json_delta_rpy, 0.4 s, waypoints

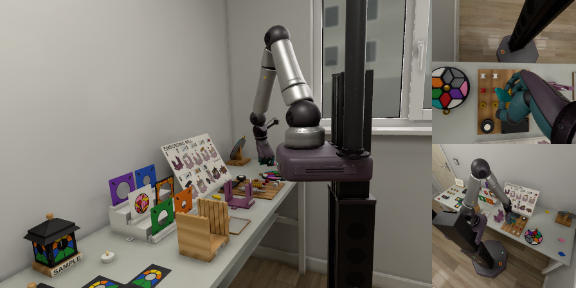R 205 -339 142, 25 -60 -76, -54 57 -63, 14, tips 17 26 107, 17 66 108, 6 45 62, -10 43 56, -22 42 51. Base. Camera 197 1007 485, 18 -97 -18, -98 -17 -6

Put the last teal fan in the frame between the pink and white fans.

{"arm": {"position": {"x": 0.3, "y": -2.0, "z": 0.0}, "rotation": {"roll": 0.2, "pitch": 0.0, "yaw": 0.3}, "grip": 0.00, "thumb": {"thumb_x": -0.2, "thumb_y": 4.6, "thumb_z": -2.0}, "index": {"index_x": 1.1, "index_y": -6.8, "index_z": -2.7}, "middle": {"middle_x": 0.0, "middle_y": 0.0, "middle_z": -0.1}, "ring": {"ring_x": 0.5, "ring_y": -1.2, "ring_z": 0.7}, "little": {"little_x": 0.7, "little_y": -0.9, "little_z": 0.8}}, "base": {"forward": -32.0, "left": -95.8, "turn_left": 0.0}}
